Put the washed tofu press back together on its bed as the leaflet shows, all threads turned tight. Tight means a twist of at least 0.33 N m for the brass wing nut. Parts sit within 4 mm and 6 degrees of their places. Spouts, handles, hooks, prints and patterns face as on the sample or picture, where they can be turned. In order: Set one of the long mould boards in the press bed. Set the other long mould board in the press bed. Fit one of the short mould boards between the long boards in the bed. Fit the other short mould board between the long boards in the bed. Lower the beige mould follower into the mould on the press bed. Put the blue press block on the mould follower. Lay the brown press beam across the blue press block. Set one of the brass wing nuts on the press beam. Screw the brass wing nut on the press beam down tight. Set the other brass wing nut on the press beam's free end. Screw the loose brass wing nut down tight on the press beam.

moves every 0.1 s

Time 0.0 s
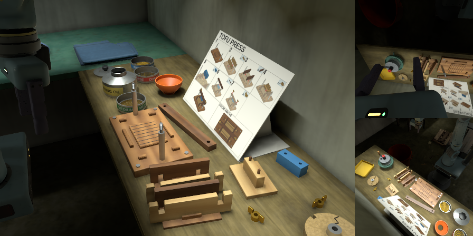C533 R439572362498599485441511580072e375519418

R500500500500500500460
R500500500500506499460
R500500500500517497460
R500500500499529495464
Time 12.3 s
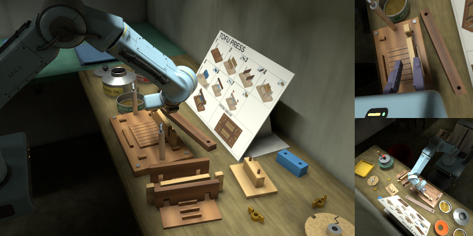C533 R489637481478573564595500532024e438554431

R498459476500515500500
R497467472500517500500
R497476471500518500500
R498483470500519500500
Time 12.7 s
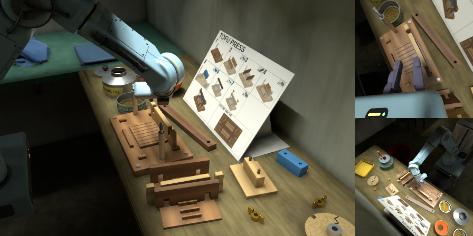C533 R488624469496573568600500506024e426541426

R497487469500519500500
R497491469500519500500
R498494469500519500500
R498495469500519500500
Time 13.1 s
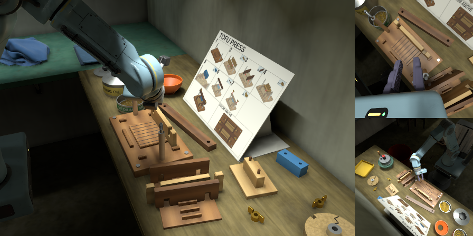C533 R487620455516573567597500476024e415534422

R497497469500519500500
R497498469499518500500
R497499468499519500500
R497500468500519500500
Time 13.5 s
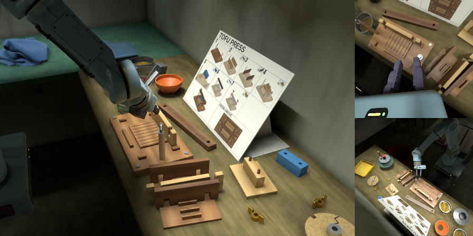C533 R485620441534573559586500450024e407530420

R497502468500519500500
R497503468500519500500
R497504467500519500500
R496505467500519500500
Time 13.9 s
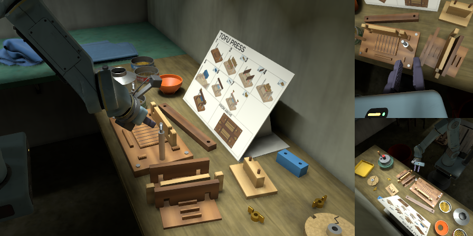C533 R483621427550573547568501427024e402527418

R496507468499519500500
R496509468499519500500
R497513468500519500500
R496519466500519500500
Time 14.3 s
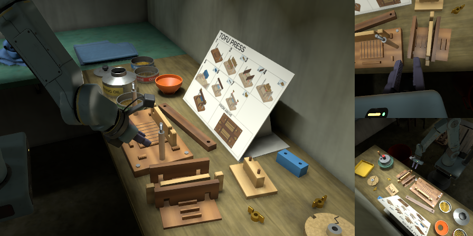C533 R481626412561573530544500410024e401527416

R496525468500518500500
R496534473500516500500
R497541479500512500500
R499534488499507500500
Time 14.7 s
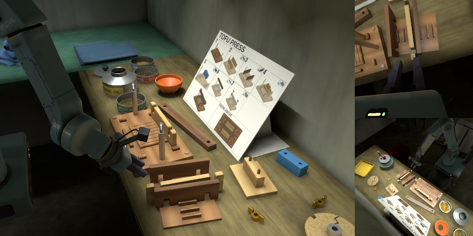C533 R480641401566573517524500403024e410532414

R500523495
R499511500
R499504500
hold
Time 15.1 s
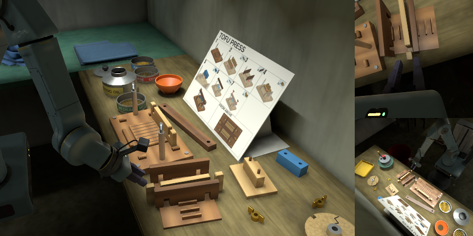C533 R480646401566573515523500403024e416535414

hold
hold
R502507501
R503515502
R503520503500500499500e518513498
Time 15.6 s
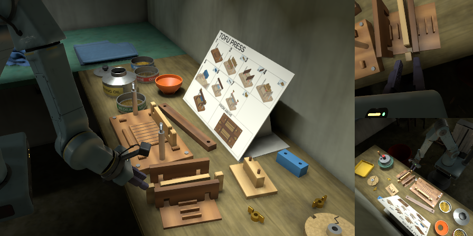C533 R480649401566573515523500403024e420537414

R503519503
R504518502501501500500
R507515503
R508509503500500500500
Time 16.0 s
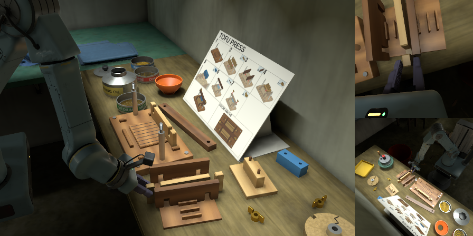C533 R483657403567573515522500403024e427543414

R508504503
R504501503
R500500502
hold
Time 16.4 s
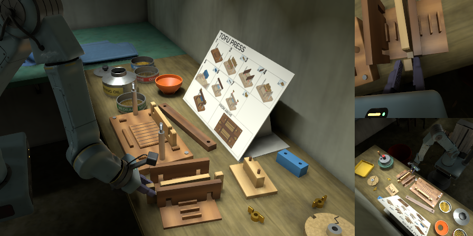C533 R484657404567573515523500403024e428544415

hold
R500500500500500500476
hold
hold
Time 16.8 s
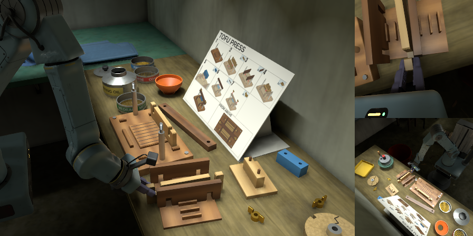C533 R484657404567573515523500403013e428544415

hold
hold
hold
hold
hold
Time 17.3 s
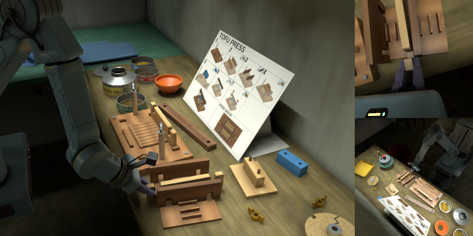C533 R484657404567573515523500403013e428544415

R500491500
R500479501
R499464502500498499500
R499455503500496499500
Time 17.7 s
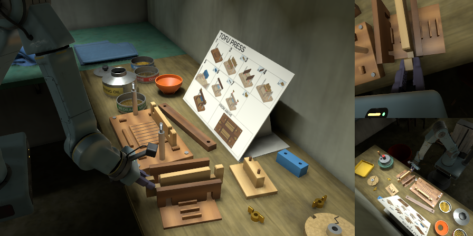C533 R484649404566573516524500403013e421538415

R499449506500493499500
R499450511500490499500e457476492
R499456514500487499500
R498463515501484500500
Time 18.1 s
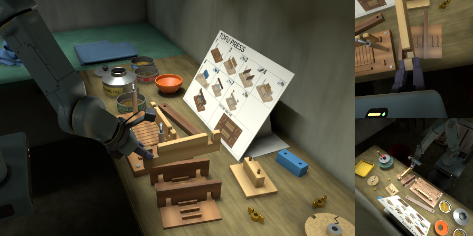C533 R483628408564573525538499407013e403528413

R497472517501482500500
R496478518500482500500
R496483519500482500500
R496487519500482500500
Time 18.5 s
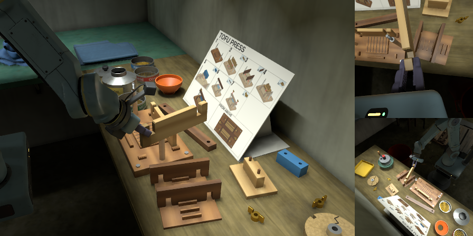C533 R482618416554573542561500421013e397525414

R496490518500481500500
R495492519501481500500
R496495518501482500500
R496497517501482499500
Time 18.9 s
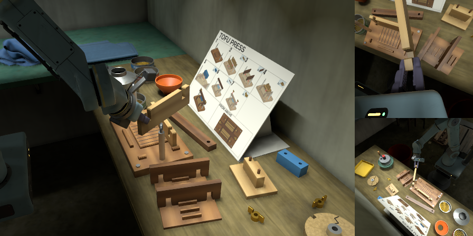C533 R480614424540573555581500442013e399526414

R496499518500482499500
R496500517500482500500
R495501518501481500500
R495503517501482500500
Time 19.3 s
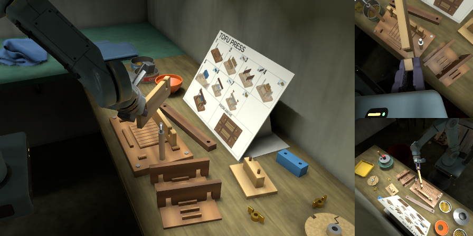C533 R478614432522573564595499468013e403528413

R495504516500483500500
R495506517500482500500
R496508517501481500500
R495510517501482500500
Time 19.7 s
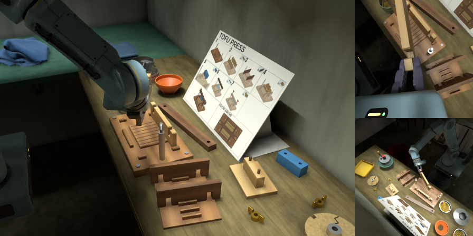C533 R476617440504573568600499495013e409531413

R495515517501482500500
R495519516500482500500
R496528515500482500500
R495537515501483501500e530522497
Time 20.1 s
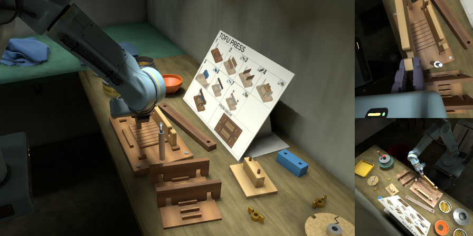C533 R474626447485574566597499523013e419537413

R496545512501487501500e532526496
R498545507501492500500e529525497
R498537504500496500500e523520498
R500527501500498500500
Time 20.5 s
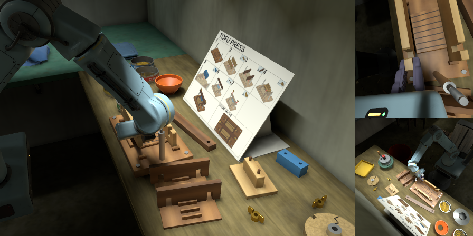C533 R473645451475573563593500537013e431547412

R500514500
hold
hold
hold
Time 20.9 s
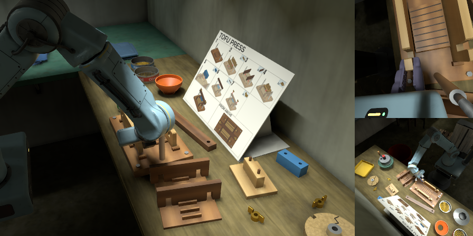C533 R473649451475573563593500537013e433549411

hold
R500502500
R500505500501500501500
R500506500
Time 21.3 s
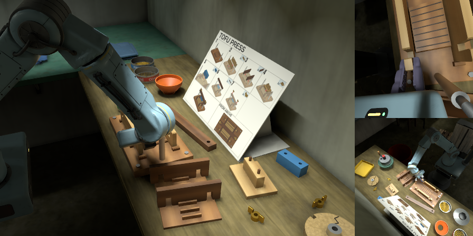C533 R473650451474573563593500537013e434550411

R500506500
R500506500
R500505500
hold
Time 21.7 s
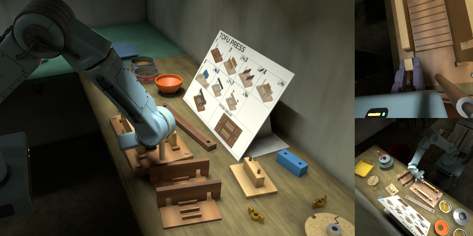C533 R473653451474573563593500537013e436552411

R500500500
R500500500
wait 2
R501499500500500500511
R501498500
R501493501
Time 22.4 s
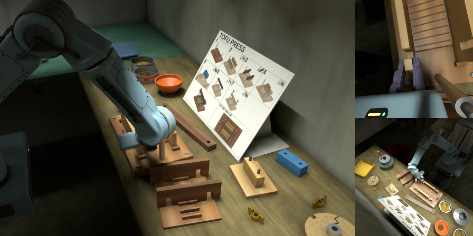C533 R473652451474573563593500537021e436552411

R502487500
R503475499500502500500
R504467496500505500500
R507471490500511500500
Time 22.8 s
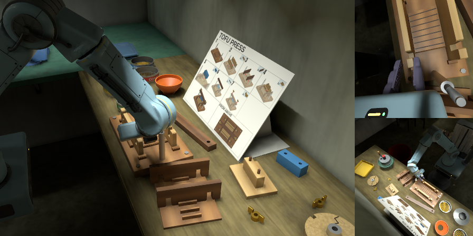C533 R474642450477573564594500534024e430546412

R512482486500516500500
R514489484500518500500
R513493484500518500500
R513495483500519500500
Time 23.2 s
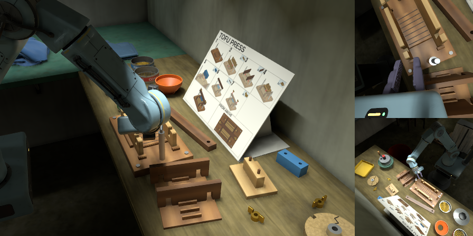C533 R480636443494573568600500509024e425542410

R514497483500519500500
R514497483500519500500
R513498484500518500500
R513499483500519500500
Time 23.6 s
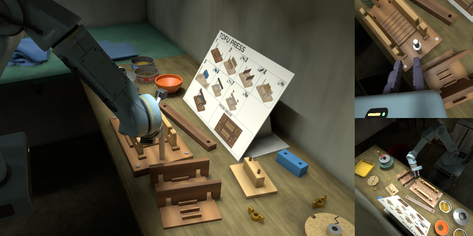C533 R485635436513573567598500480024e422540409

R514499482500519499500
R514499482500519499500
R513499483500518500500
R513500482500518500500
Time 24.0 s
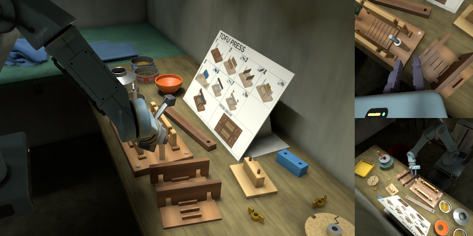C533 R491635428532573561588500453024e420538408

R513501482500518500500
R513501482500519500500
R513501482500519500500
R513501482500518500500
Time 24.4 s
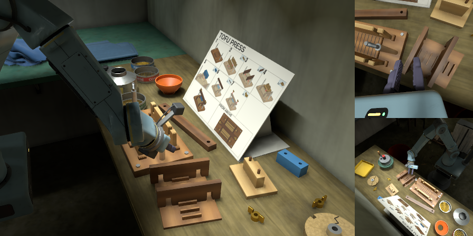C533 R497635420548573549571500430024e420538409

R512502482500518500500
R512503482499518500500
R512504481499519500500
R512506481500519499500
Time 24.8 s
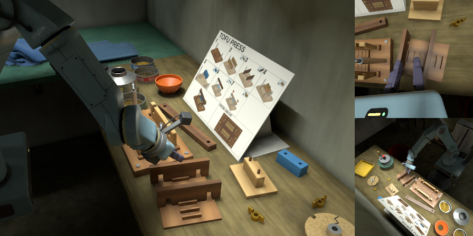C533 R502636411559573534549500413024e420538410

R512508482500518499500
R512511482500518500500
R510514483500516500500e510509503
R507516489500511500500e512510503
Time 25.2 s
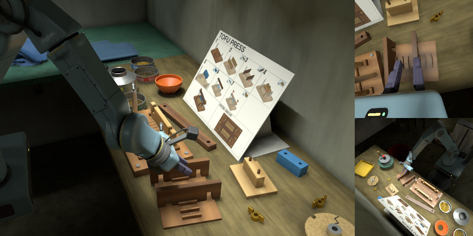C533 R507641404567573517525500403024e424541411

R504516494500506500500e511509504
R501509498
R500504499
hold
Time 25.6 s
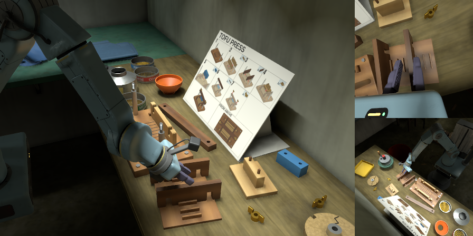C533 R508645402567573513519500402024e428544412

hold
hold
R503506502
R505513503499501500500
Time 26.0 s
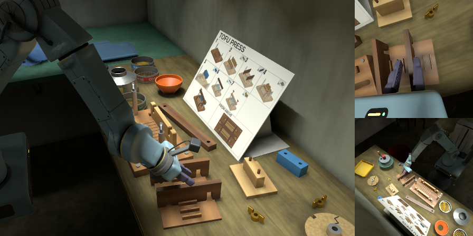C533 R509647402567573513519500402024e428545413

R504518503
R502518502
R501516501
R500512501
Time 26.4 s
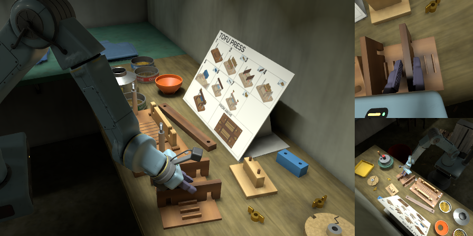C533 R510655403567573512518499402024e434549415

R499508502
R500504502
hold
hold
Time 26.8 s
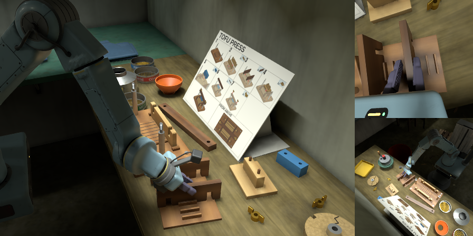C533 R510656404568573512519499402024e435551416

R499500500500500500476
hold
R500500500
hold
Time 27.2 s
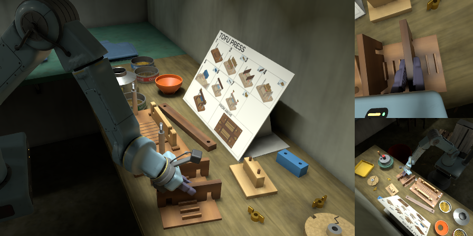C533 R510656404568573512519499402013e435551416

hold
hold
hold
hold
R500490500
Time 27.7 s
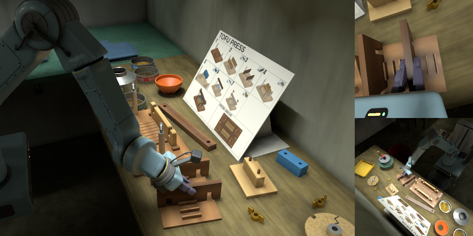C533 R510656404568573512519499402013e435551416

R500478500
R499464502
R498455505
R495450510
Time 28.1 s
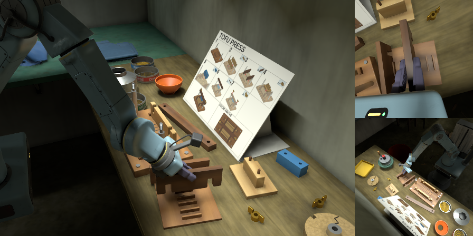C533 R509642405567573512519499402013e426542415

R493448515500499500500
R490452523500498500500e464475500
R488456529500498500500
R484463535500498500500
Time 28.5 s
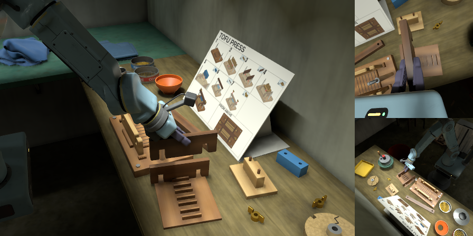C533 R505621414567573514521499402013e410531416

R482470541500497500500
R481477544500497500500
R479483548500497500500
R478489549501497500500
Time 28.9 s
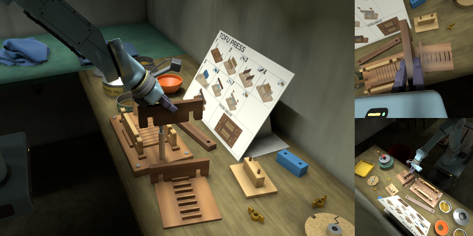C533 R497610434567573517525499403013e398525426

R477493549500497500500
R478497549500497500500
R478501550500496501500
R478504548500496501500
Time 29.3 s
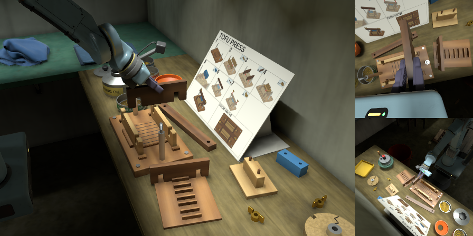C533 R487609455565573520530500405013e390523434

R478505548500497500500
R479509546500497500500
R478514548500497500500
R479521546500497500500
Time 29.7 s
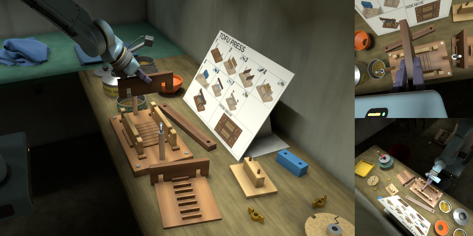C533 R478613477564573523534500406013e387523443

R481528541500497500500e517508511
R487533531501497500500e525510508
R490537523e531513507
R494532513e529512505
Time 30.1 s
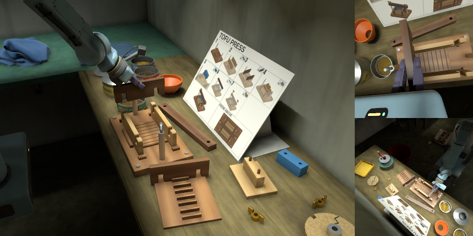C533 R472627491564573526538499407013e397528447

R497524505e522510503
R498514501
hold
R500500500
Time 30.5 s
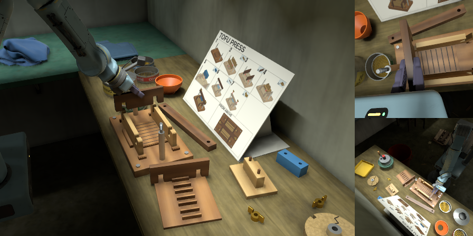C533 R471634492563573526538500408013e404531448

hold
hold
hold
R500502499
R500505498
